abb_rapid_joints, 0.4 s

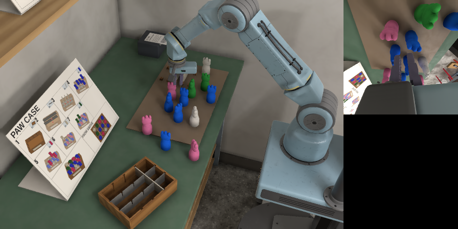R joints 4 42 -17 97 3 50 29, 584 -140 927, 0 0 -100, -94 -34 0, 13. Torso joints 542. Base. Camera 202 998 1866, 24 -69 -68, -94 -34 1
MoveAbsJ [3.9,42.2,-16.6,96.7,3.1,50.4,28.8], vmax, fine, tool0;
g_MoveTo 13.0;
Set_torso [541.7];
Set_base [0.0,0.0,0.0];

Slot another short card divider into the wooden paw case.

MoveAbsJ [12.5,47.6,-19.2,85.5,3.0,58.3,27.9], vmax, fine, tool0;
Set_base [0.0,0.2,0.0];
